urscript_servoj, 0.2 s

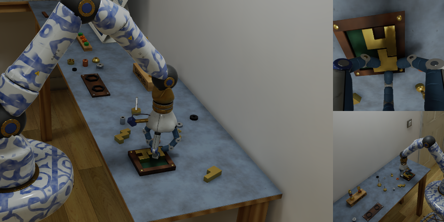R joints -24 32 -10 108 7 40 -53, 491 123 18, 1 -1 -100, 45 90 0, 26, tips 0 -25 133, 22 13 132, -11 7 132. Torso joints 525. Base. Camera 194 -1118 881, 21 85 -49, 98 -19 8
servoj([-0.4266, 0.5606, -0.1776, 1.8831, 0.1280, 0.6985, -0.9312])
rq_move(208)
set_thumb([0.000, -0.025, 0.133])
set_index([0.022, 0.013, 0.132])
set_middle([-0.011, 0.007, 0.132])
set_torso([0.525])
set_base([0.000, 0.000, 0.0000])

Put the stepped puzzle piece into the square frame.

servoj([-0.4200, 0.5512, -0.1735, 1.8791, 0.1324, 0.7090, -0.9375])
rq_move(204)
set_thumb([0.000, -0.027, 0.133])
set_index([0.023, 0.014, 0.132])
set_middle([-0.012, 0.007, 0.132])
set_base([0.000, 0.000, 0.0001])
